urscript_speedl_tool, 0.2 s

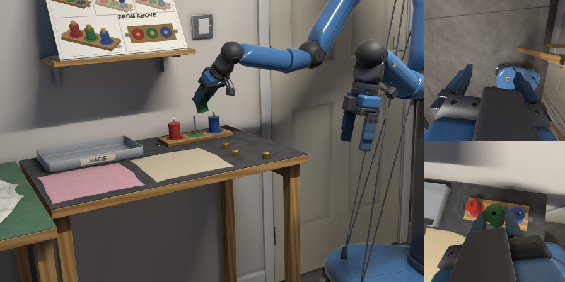R -52 321 1828, -49 73 48, 68 -2 73, 42. L 352 361 1305, -16 99 -4, -21 0 98, 94. Base. Camera 474, -1 25 97, 100 5 0

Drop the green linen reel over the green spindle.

speedl(in_tool([0.066, -0.014, 0.074, -0.01, 0.59, 0.07]), a=5) # right
rq_move(168) # right
speedl(in_tool([0.000, 0.000, 0.000, 0.00, 0.00, 0.00]), a=5) # left
rq_move(0) # left
set_base([0.000, 0.000, 0.00])
